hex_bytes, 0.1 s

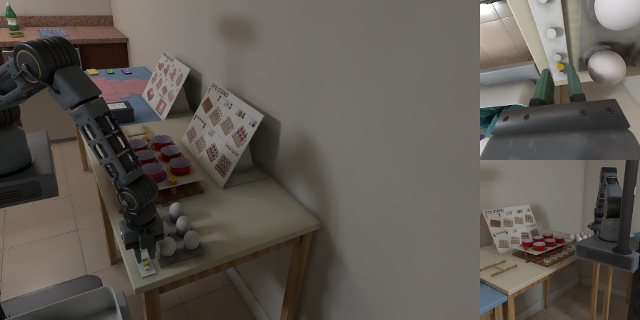R -207 659 652, 0 100 0, 88 0 48, 24. Base. Camera 705, 3 49 87, 100 -6 0

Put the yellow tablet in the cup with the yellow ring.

8017EE865800800800BEC800800800
